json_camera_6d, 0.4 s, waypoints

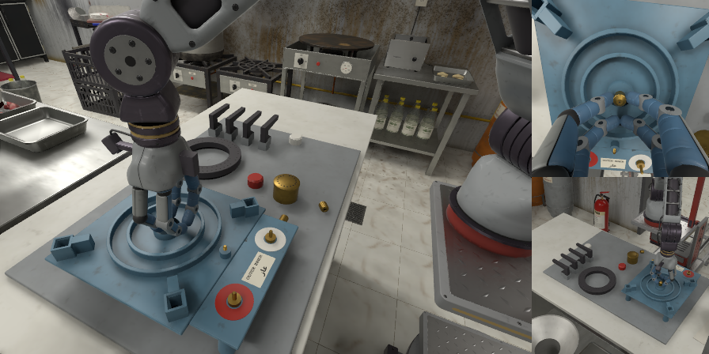R -147 69 446, -5 81 59, 30 -55 78, 15, tips 18 -16 147, 18 15 147, -18 7 144, -18 -8 144. Base. Camera 417, 4 -80 -59
{"arm": {"position": [-0.147, 0.069, 0.446], "rotation": [-0.952, -0.214, 0.219, 0.303, -0.549, 0.779], "gripper": 0.015, "thumb": [0.018, -0.016, 0.147], "index": [0.018, 0.015, 0.147], "middle": [-0.018, 0.007, 0.144], "ring": [-0.018, -0.008, 0.144]}, "base": [0.000, 0.000, 0.000]}

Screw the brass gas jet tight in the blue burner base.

{"arm": {"position": [-0.150, 0.059, 0.459], "rotation": [-0.803, 0.323, -0.501, -0.594, -0.498, 0.632], "gripper": 0.021, "thumb": [0.018, -0.018, 0.146], "index": [0.018, 0.018, 0.147], "middle": [-0.018, 0.015, 0.146], "ring": [-0.018, -0.015, 0.146]}, "base": [0.000, 0.000, 0.000]}
